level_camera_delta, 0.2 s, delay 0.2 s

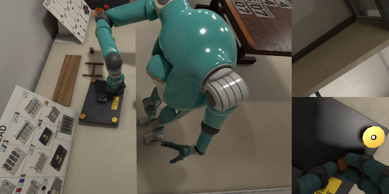R -81 717 439, 0 100 0, 90 0 44, 8, tips 0 -13 145, 12 14 147, -12 11 147. L 244 934 149, -98 -14 -11, 17 -58 -79, 126, tips 0 75 145, 12 -74 147, -12 -74 147. Base. Camera 1544, 10 86 49, 99 -12 0

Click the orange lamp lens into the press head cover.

R500501500500500500548t500475500i500524500m500526500 L500500500 B500500500
